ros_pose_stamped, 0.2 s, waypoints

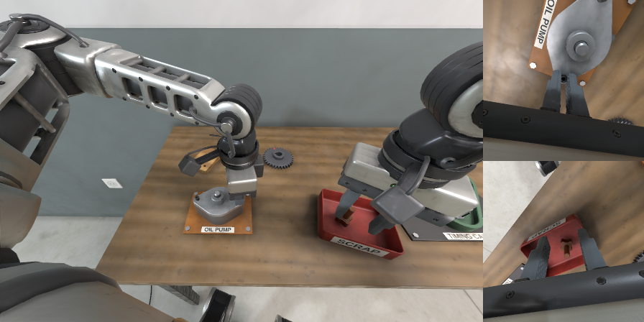R 306 -114 950, 0 0 -100, 26 96 0, 40. L 321 101 888, 0 0 -100, 89 46 0, 9. Base. Head 19 44. Camera 118 26 1210, 68 23 -70, 32 -95 0
right_pose: {position: {x: 0.3057, y: -0.1136, z: 0.9505}, orientation: {x: -0.133, y: -0.991, z: 0.000, w: 0.001}}
right_gripper: {position: 0.0404}
left_pose: {position: {x: 0.3208, y: 0.1007, z: 0.8881}, orientation: {x: 0.521, y: 0.854, z: 0.000, w: 0.000}}
left_gripper: {position: 0.0086}
base: {forward: 0.0000, left: 0.0000, turn_left: 0.000}
head: {pan: 0.326, tilt: 0.769}

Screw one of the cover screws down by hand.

right_pose: {position: {x: 0.3059, y: -0.1136, z: 0.9507}, orientation: {x: -0.133, y: -0.991, z: 0.000, w: 0.001}}
left_pose: {position: {x: 0.3210, y: 0.1009, z: 0.8882}, orientation: {x: 0.604, y: 0.797, z: 0.000, w: 0.000}}
left_gripper: {position: 0.0004}
base: {forward: 0.0000, left: 0.0001, turn_left: 0.000}
